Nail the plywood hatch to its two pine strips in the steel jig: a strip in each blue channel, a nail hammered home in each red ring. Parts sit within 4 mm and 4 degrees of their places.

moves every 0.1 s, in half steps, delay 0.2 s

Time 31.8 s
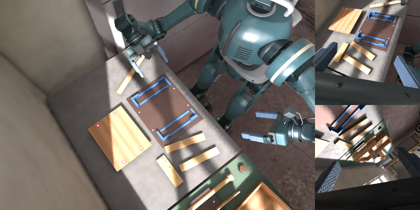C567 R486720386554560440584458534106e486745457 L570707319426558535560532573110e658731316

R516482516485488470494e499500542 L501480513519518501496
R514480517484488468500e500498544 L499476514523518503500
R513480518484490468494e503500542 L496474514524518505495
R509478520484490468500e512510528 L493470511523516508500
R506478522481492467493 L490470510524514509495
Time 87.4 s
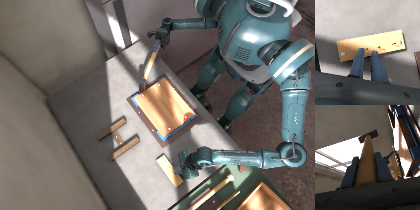C567 R482758434468484407504598482029e575764484 L505784290449585488477501597014e607723296

R499590503524500493500e500496507 L500500500
R501474502471500510490e501510469
R499410503460502511490e505510469
R500392500468500512490e503506482
R502514499514500496490e502494515
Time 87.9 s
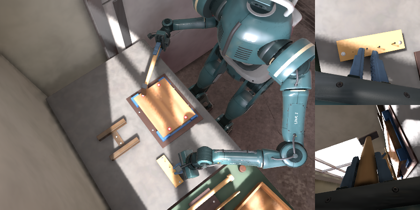C567 R482763434468488406506599486029e575764484 L505784290449585488478501597014e607723296

R500636500554500482500e499488538
R501614502533500490500e498496517
R501524502489500504490e499508482
R499502503488502503490e502506483
R499504503499502498490
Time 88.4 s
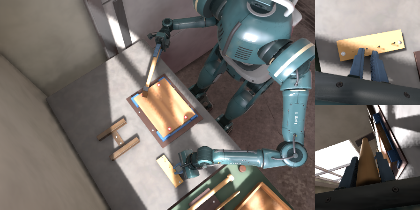C567 R482774434468500405509600497029e574763486 L505784290449585488477501597014e607723296

R500496500502502499490
R500496500500500500490
hold
R500496500492500502500
hold
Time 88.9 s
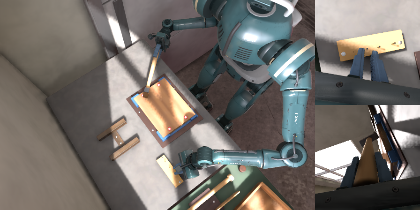C567 R482775434468504405510599500029e574763487 L505784290449585488477501597014e607723296

hold
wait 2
R502496499492500502500
hold
hold
R500496500496500500500
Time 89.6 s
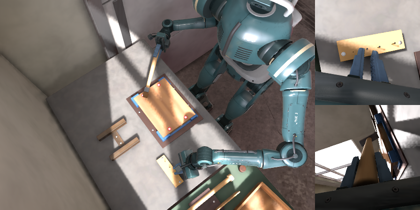C567 R482775434468501405509600498029e575763486 L505784290449585488477501597014e607723296

hold
hold
R503480498493502500500
R508466498490504494500
R516476495486508487500e532484503
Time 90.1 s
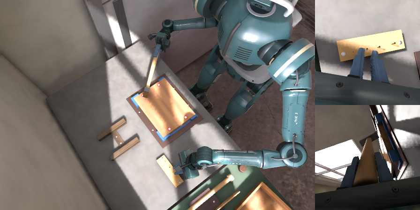C567 R482774434467502405510599498029e575763486 L505784290449585488477501597014e607723296

R522498494485512481500e538478506
R520508495486512483500e534480503
R516506495489508488500e524486502
R510510497494502494500e511494498
R504516500e501502495
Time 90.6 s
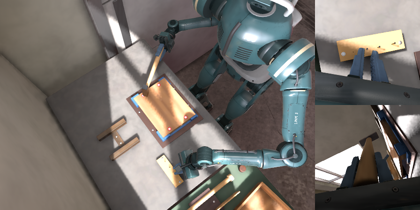C567 R487772433458499409523597489029e584758488 L505784290449585488477501597014e607723296

R500518500498500501500e498506492
R497516499503500498510e498506492
R500508500502500499507e499504494
hold
R500500500
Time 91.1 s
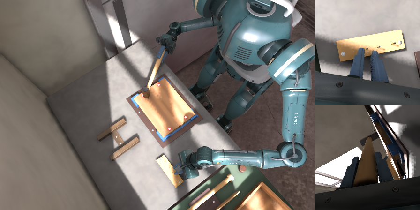C567 R487776432458503409526596492038e583758488 L505784290449585488477501597014e607723296

R498500501
R501500506500498504500
R505500513502496508500
R506500515502496508500
R505500516502496508500
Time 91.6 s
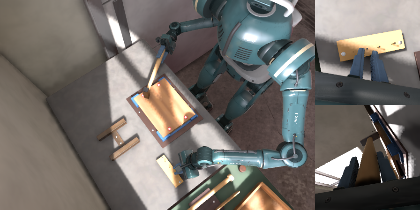C567 R488776433459502409524597491036e583758488 L505784290449585488477501597014e607723296

R504500514502496508500
R504500511503496510500
R500500500503496510500
R495500487502496508500
R493500481502496508500
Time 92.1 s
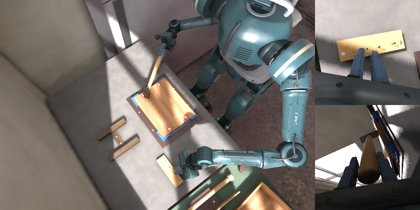C567 R489776437462501407516599495036e582758489 L505784290449585488477501597014e607723296

R495500480502496508500
R495500480502496508500
R494500482502496508464
R497502490501498506500
R498504497
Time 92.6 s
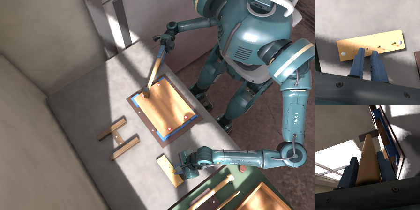C567 R487776432466500406509600497036e579760488 L505784290449585488477501597014e607723296

hold
R500496500
R500478500496498500500
R503462501494498501500
R503466501
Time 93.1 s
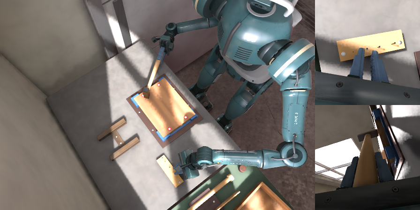C567 R487776431466501406507600498029e579760489 L505784290449585488477501597014e607723296

R500484500
hold
R499496498492500502500
R502496499
R502496499492500502500
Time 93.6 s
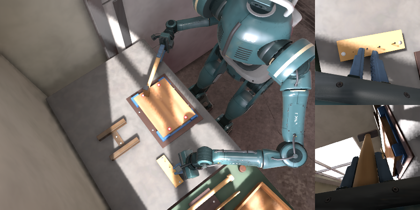C567 R487772431467500406507600497029e579760489 L505784290449585488477501597014e607723296

hold
hold
R476494507494502501500 L497516499
R457492513494504501500 L496530498502500499500
R465492511494504501500 L496530498
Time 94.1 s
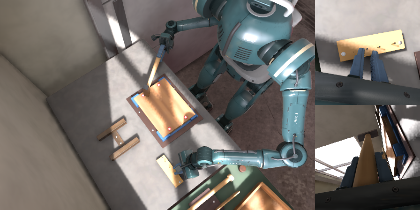C567 R487771431467498406507600496029e578761489 L505784290449585488477501597014e607723297

L499520498500500500486
R500496500 L500510500
hold
hold
R502496499
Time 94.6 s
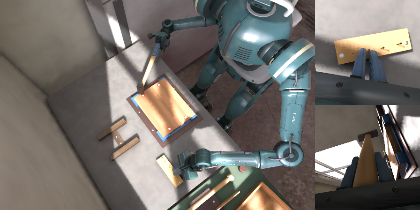C567 R481771433465497406507600495029e574762490 L504790290449585488478500597002e605725297

R505488497489500504500 L502492499
R510468497481500507500 L503478501
R508414498468502509500 L507462500
R504390500467500510500 L513454506
R501518497516500495500 L508450526
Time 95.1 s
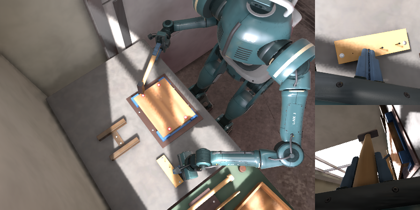C567 R482766433465490407504599487029e576762487 L504787290449585488478500597001e607723297

R499656498562500480500 L499456549
R500608504531500489500 L487468565
R502472503469498511500 L478480570
R499396503455500514500 L478490561
R498376501461500513500 L483492547
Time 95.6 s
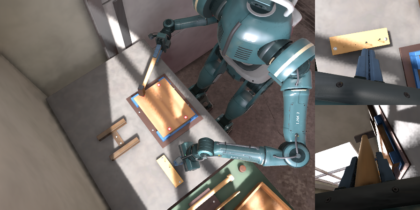C567 R482772433465499406508600496029e576762488 L504776301449585488477500597001e605722296

R502518499516500495500 L493496525
R500654500562500480500
R499606503531500489500 L498500501
R501472502469500511500
R501396502453500515500 L499502498
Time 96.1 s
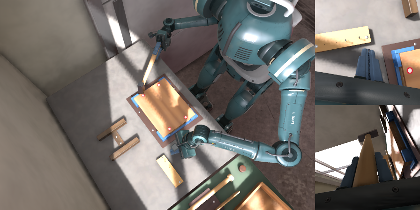C567 R482774432465506406510600503033e575761491 L501775309449585488477500597001e602722297

R500374500461500513500
R502518499518500494500
R500656500562500480500
R500608504531500489500e494490529
R501472502469500511500e501508481
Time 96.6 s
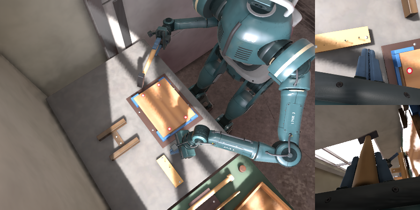C567 R482767432464497407507600494029e576761492 L501775309449585488477500597001e602722297

R499394503455500514500e506510471
R498372501463500512500e505506481
R502516499518500494500e500490521
R502656499560500479500e492482546
R499608503529500490500e495496515
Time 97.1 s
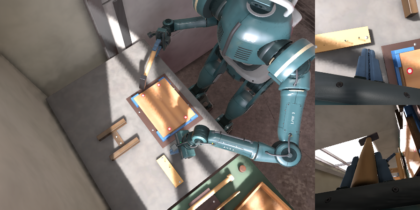C567 R482757433465482408502598480029e576761490 L501775309449585488477500597001e602722297

R501472502469498511500e502516464
R500388500451500515500e507514464
R499378503468500509500e506506483
R501464502502500499500e504496507
R500518500
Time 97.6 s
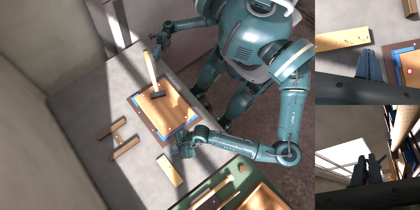C567 R482760433465482408502598480000e576762488 L501775309449585488477500597001e602722297

R500516500506500499500
hold
R500502500
R500500500502498503510
R500498496504494511507
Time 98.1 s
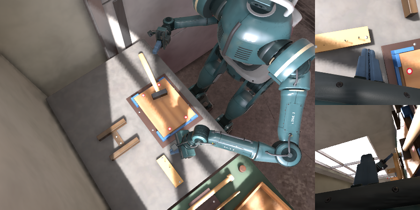C567 R482759433465487407503599484000e576761490 L501775309449585488478500597001e602722297

R499498494507488519507
R498498492510484525500
R498498492511482526507
R498498492510480529500
R499498494510480529505
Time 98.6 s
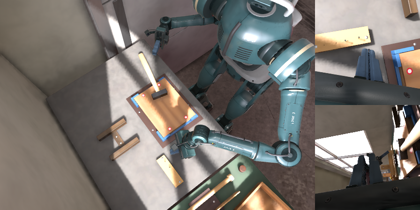C567 R482759431476488404489599490012e568763492 L501775309449585488478500597001e602722297

R500498493510482529500
R499498491513482530505
R498498492513480530500
R496500493512480528504
R497500495510482529500
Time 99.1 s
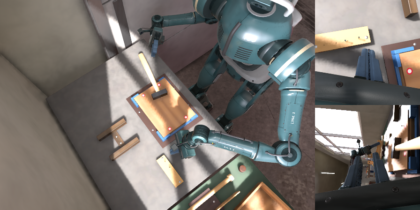C567 R481758429496495400464593497022e556764496 L501775309449585488478500597001e602722297

R499498494510482529505
R499500494512482528500
R496500493512482528505
R494500494511482531500
R497502495511480531504
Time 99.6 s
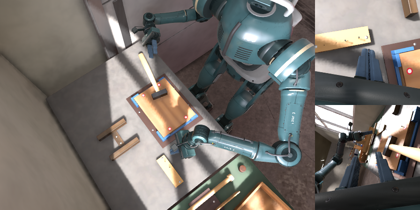C567 R481758427514507401441581497035e544764499 L501775309449585488478500597001e602722297

R497502495512480528500
R495502496512482528505
R494504497512482528500
R493506500510482529503
R491512501510480529500
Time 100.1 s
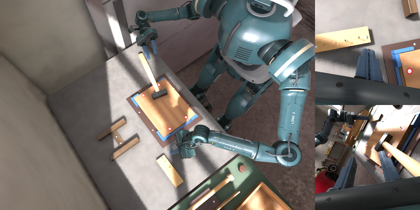C567 R479758426527523407422562493045e533761501 L501775309449585488478500597001e602722297

R489516502512480528504
R487520505513482530500
R486524508511482531500
R484528509510482529500
R481532511512482528504
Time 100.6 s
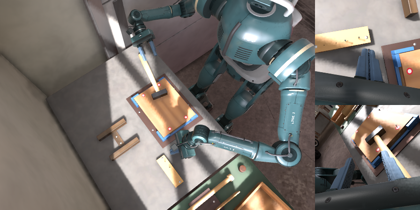C567 R476762427534542416410539483052e523758503 L501775309449585488478500597001e602722297

R481534511512482528500
R480534514510482529500
R480536514510482529500
R479534512512482528504
R483526510509486523500
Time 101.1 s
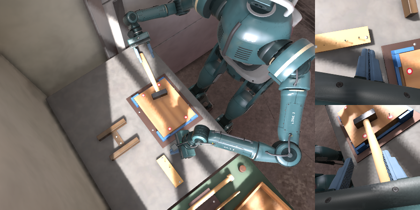C567 R471771430534559427406517469056e517754504 L501775309449585488478500597001e602722297

R488518507506490515500
hold
R498502501501500502500
hold
hold
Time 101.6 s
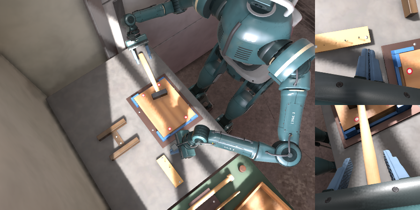C567 R468777432532568434408505461060e515753504 L501775309449585488478500597001e602722297

hold
hold
R502502499
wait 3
R499520498503500494491
R499538498506500487484
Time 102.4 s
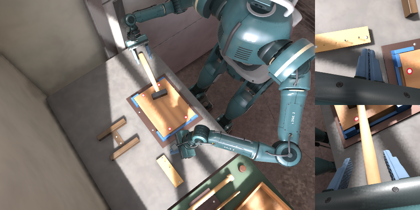C567 R468777432531569434408505461060e515753504 L501775309449585488478500597001e602722297

R501542497506498487500
R501536497505498488500
R500522500
R500508500
R500502500502502499500
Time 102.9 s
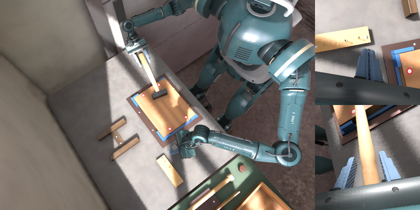C567 R468785431539568437409516461044e513754501 L501775309449585488477500597001e602722297

R500500500502502499479
R500498500500500500500
hold
R500500500
hold
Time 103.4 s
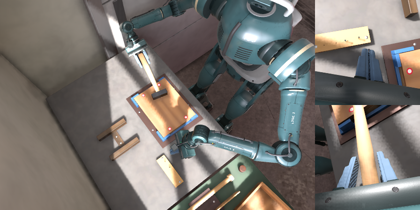C567 R468786431539568438409517461029e513754501 L501775309449585488478500597001e602722297

hold
R501496502500502500493
R510476501500510500504
R522454501500518500500
R532442500493524500500
R535438496485526497500
